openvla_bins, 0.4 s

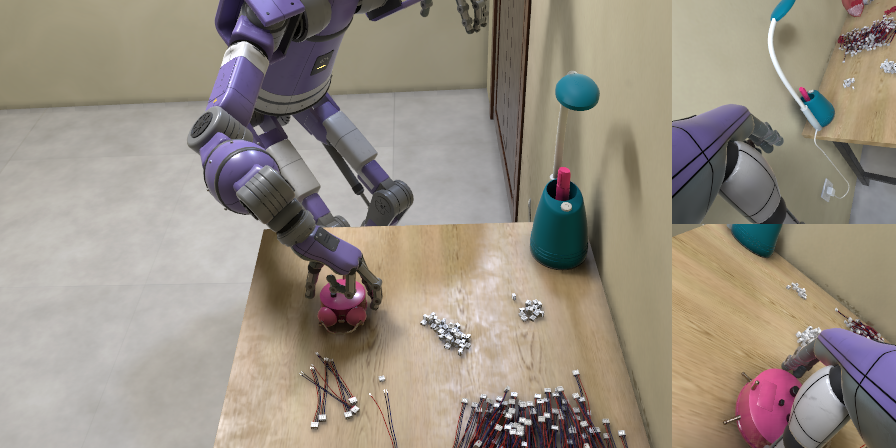R 9 118 1318, 7 83 55, 97 9 -25, 95, tips 15 -7 124, 24 102 125, 6 104 125, -10 40 66. L 208 -381 1477, 9 80 60, -66 -41 63, 96, tips 15 12 123, 21 -106 124, 4 -106 125, -13 -107 122. Camera 913, -9 -80 -60

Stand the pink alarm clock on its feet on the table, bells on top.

128 128 128 128 128 128 213 128 133 128 128 131 127 128 123 128 128 128 128 128 128 128 128 128 128 255 128 128 128 128 128 128 128 128 128 128 128 128
